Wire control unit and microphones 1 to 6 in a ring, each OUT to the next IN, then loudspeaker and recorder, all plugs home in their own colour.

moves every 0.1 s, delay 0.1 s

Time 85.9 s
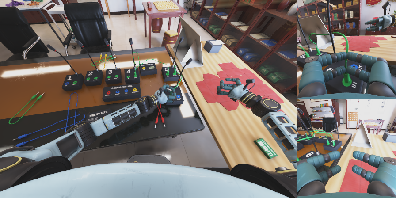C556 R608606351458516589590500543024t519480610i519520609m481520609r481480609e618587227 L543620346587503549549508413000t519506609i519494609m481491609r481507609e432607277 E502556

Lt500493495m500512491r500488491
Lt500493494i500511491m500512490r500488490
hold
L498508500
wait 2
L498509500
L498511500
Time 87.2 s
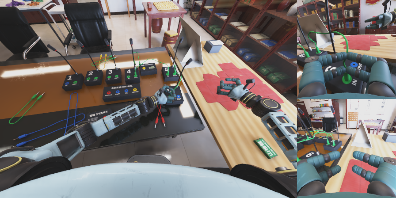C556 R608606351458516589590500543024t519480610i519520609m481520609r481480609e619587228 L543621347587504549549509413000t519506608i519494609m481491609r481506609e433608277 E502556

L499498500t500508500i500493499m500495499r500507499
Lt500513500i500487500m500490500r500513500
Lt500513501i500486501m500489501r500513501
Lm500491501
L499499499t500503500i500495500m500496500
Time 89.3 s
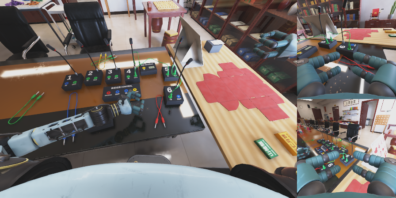C556 R613550356422516560561501579026t519479609i519521609m481521609r481479609e623567256 L494609323585520549549508413024t519520609i519480609m481480609r481521609e385584257 E502556

R503461502500492499500 L461489495492498513500
R502471501500494500500 L466491498493498511500
R501479501501495500500 L470492499493497509500
R500484501 L473493500494497508500
R501486501501497500500 L476493500494497508500
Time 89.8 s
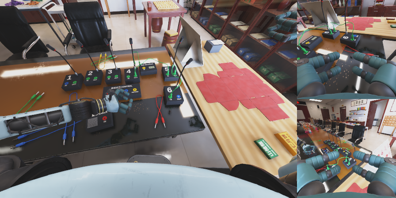C556 R615538357416517552553500585026t519479609i519521609m481521609r481479609e618557270 L480606322579538548549507413024t519520609i519480609m481480609r481521609e377559257 E502556

R501486500500498500500 L478494500494498508500
R501487500500497500500 L473492499492497509500
R500487500 L459489499490495512500
R500489500500498500500 L445487498487490514500
L434487497487485513500e500506449
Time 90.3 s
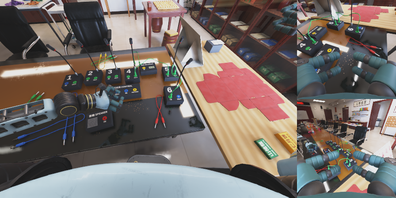C556 R615533357414516549549500587026t519479609i519521609m481521609r481479609e615549275 L467603323570553548554506416024t519520609i519480609m481480609r481521609e374553248 E502556

L429489497488480511500e502508447
R499498499 L427492499490475508500e505510449
L428495500492471505500e508511453
L429497501494468502500
L432498500496468500500
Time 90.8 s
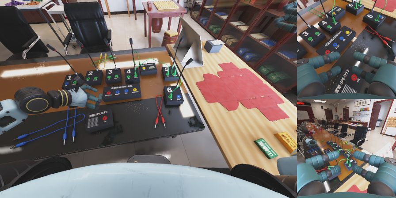C556 R615532358414516548549500587026t519479609i519521609m481521609r481479609e614546277 L440600323547568556575502434024t519520609i519479609m481480609r481521609e375557228 E502556

L436499500498469500500
L444500499499472500500
L453500499499476500500e508505481
L463500499499481500500
L474499499500487500500
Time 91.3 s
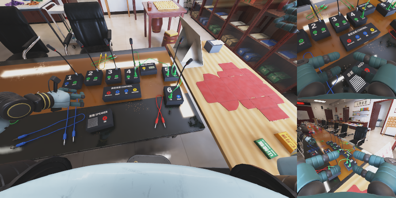C556 R615532358414517548549500587026t519479609i519521609m481521609r481479609e614546277 L417600324524569568594500466024t519520609i519479609m481480609r481521609e379559215 E502556

L484499499500492500500
L491499499
hold
hold
hold
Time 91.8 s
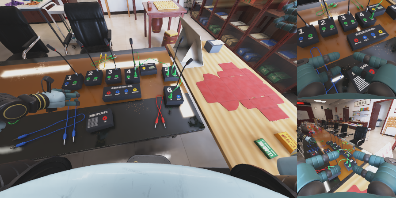C556 R615532358414517548549500587026t519479609i519521609m481521609r481479609e614546277 L412600324518570569597500475024t519520609i519479609m481480609r481521609e380560212 E502556

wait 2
L500500499 B501500504
B502501512
B504502522
B506503532
B509503541
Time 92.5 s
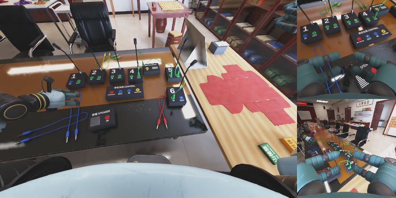C556 R615532358414516548549500587026t519479609i519521609m481521609r481479609e614546276 L412600325518570570597500475024t519520609i519479609m481480609r481521609e380560214 E502556

B510504549
B511504557
B512505564
B513506570
B514507574
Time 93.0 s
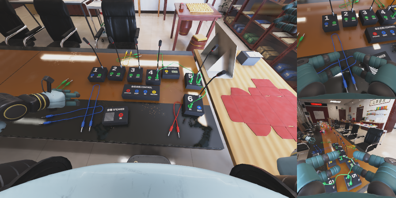C556 R615532358414516548549500587026t519479609i519521609m481521609r481479609e615546274 L412600324518570569597500475024t519520609i519479609m481480609r481521609e380560215 E502556

B515507578
B516506580
B516506582
B516507582
B515507581
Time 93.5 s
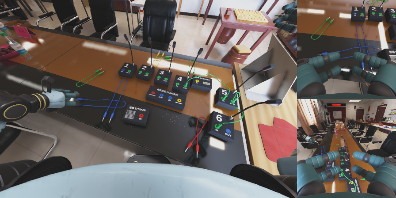C556 R615532358414516548549500587026t519479609i519521609m481521609r481479609e616546273 L412600324518570569597500475024t519520609i519479609m481480609r481521609e380560215 E502556

B515507579
B514507576
B514506571
B513505565
B512505559
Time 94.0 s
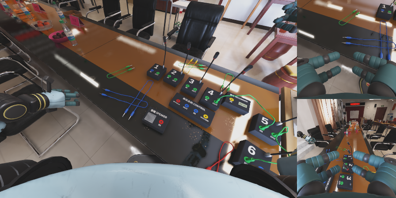C556 R615532358414517548549500587026t519479609i519521609m481521609r481479609e616546273 L412600324518570569597500475024t519520609i519479609m481480609r481521609e380560214 E502556

B510504552
B508503544
B506503535
B505502525
B503501516
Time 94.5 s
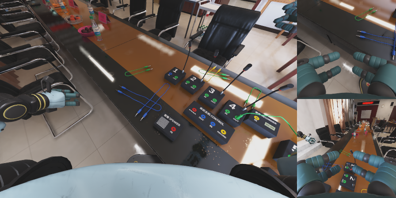C556 R615532357414517548549500587026t519479609i519521609m481521609r481479609e615546276 L412600324518570569597500475024t519520609i519479609m481480609r481521609e380560213 E502556

hold
hold
hold
hold
hold
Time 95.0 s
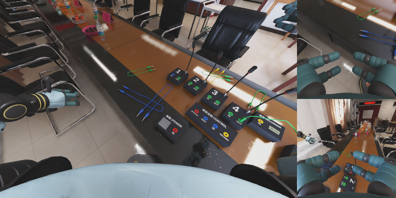C556 R615532358414516548549500587026t519479609i519521609m481521609r481479609e614546277 L412600324518570570597500475024t519520609i519479609m481480609r481521609e380560213 E502556

hold
E492499
E471496
E438492
E404488
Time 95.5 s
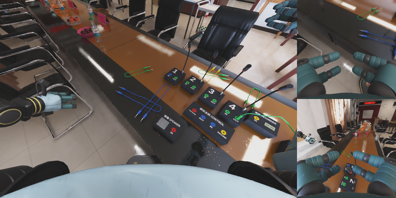C555 R607532364411517543543500590026t519479609i519521609m481521609r481479609e611546284 L406600319514570570598500481024t519520609i519479609m481480609r481521609e382560205 E498555

E377485
E363484
E363484
E377485
E404488
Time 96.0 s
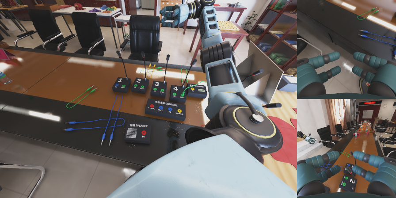C551 R505533400404517480479500598026t519479609i519521609m481521609r481479609e557548339 L373602241468570564589500545024t519520609i519479609m481480609r481521609e423561136 E461551

E439492
hold
hold
hold
hold
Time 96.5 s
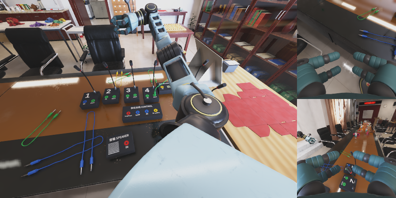C549 R458534394413517454453500589026t519479609i519521609m481521609r481479609e525548349 L375602206452570553574500568024t519520609i519479609m481480609r481521609e452562118 E445549

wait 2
R508504505501504498500
R516508511503509495500
R526514519504515491500
R533519525505520488500
R539523531505524486500
